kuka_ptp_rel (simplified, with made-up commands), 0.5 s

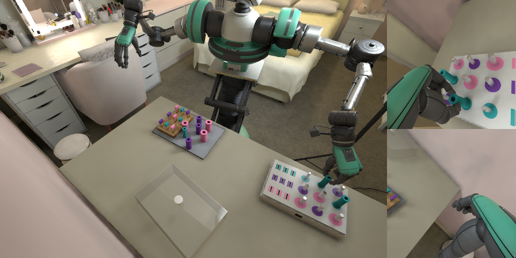R joints -4 63 48 129 74 -98 18, 382 -404 306, 0 0 -100, 100 0 0, 96, tips 15 -12 123, 21 106 124, 4 106 125, -13 107 122, -28 104 102. L joints 76 83 -82 97 53 -55 62, 521 503 101, 0 0 -100, -83 -56 0, 8, tips 15 -30 124, 16 -60 125, 7 -45 63, -10 -42 56, -22 -42 51. Torso joints 236. Base. Camera 1023 209 719, -62 -30 -73, -42 91 -2

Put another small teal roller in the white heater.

R: PTP_REL {A1 -0.04, A2 -0.17, A3 0.15, A4 0.01, A5 -0.01, A6 -0.08, A7 -0.14}
L: PTP_REL {A1 1.47, A2 0.98, A3 1.84, A4 2.07, A5 1.38, A6 -3.25, A7 -1.19}
L: GRIP(12.5)
L: SET_thumb({thumb_x -1.1, thumb_y 13.8, thumb_z 3.1})
L: SET_index({index_x -1.2, index_y -14.0, index_z 3.3})
L: SET_ring({ring_x 0.1, ring_y 1.0, ring_z 0.3})
